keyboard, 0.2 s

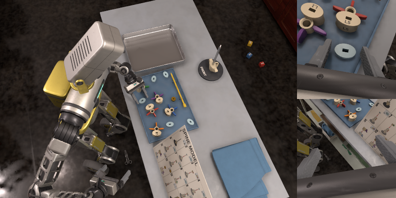R -130 1215 217, 41 60 69, 91 -32 -26, 110. L -24 1444 675, 45 67 -59, -80 0 -61, 58. Base. Camera 1477, 1 91 42, 100 -1 0

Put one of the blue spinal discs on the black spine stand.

L> d3 f4
